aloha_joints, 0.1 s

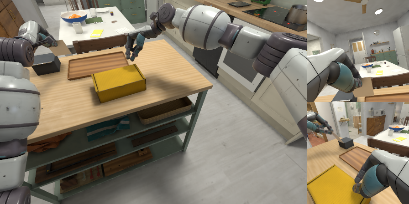R joints 107 48 -75 74 114 -55 2, 878 -208 141, -24 52 -82, 91 42 -1, 0, tips 21 46 153, 25 70 155, 9 54 93. L joints 72 13 -18 93 9 -53 37, 989 111 226, 63 -33 -70, -77 -20 -60, 0, tips 22 -54 153, 25 -69 155, 9 -56 79. Torso joints 413. Base. Camera 217 -33 515, 63 -28 -72, -41 -91 0
[1.263, 0.224, -0.306, 1.621, 0.164, -0.921, 0.652, 0.00, 0.022, -0.054, 0.153, 0.025, -0.069, 0.155, 0.009, -0.056, 0.079, 1.861, 0.830, -1.316, 1.289, 1.989, -0.968, 0.037, 0.00, 0.021, 0.046, 0.153, 0.025, 0.070, 0.155, 0.009, 0.054, 0.093, 0.413, 0.000, 0.000, 0.000]

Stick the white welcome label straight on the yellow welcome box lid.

[1.225, 0.218, -0.373, 1.725, 0.072, -0.972, 0.755, 0.00, 0.023, -0.067, 0.148, 0.028, -0.053, 0.149, 0.009, -0.056, 0.079, 1.862, 0.830, -1.316, 1.290, 1.988, -0.967, 0.039, 0.00, 0.022, 0.046, 0.154, 0.025, 0.070, 0.155, 0.009, 0.054, 0.093, 0.413, 0.000, 0.000, 0.000]
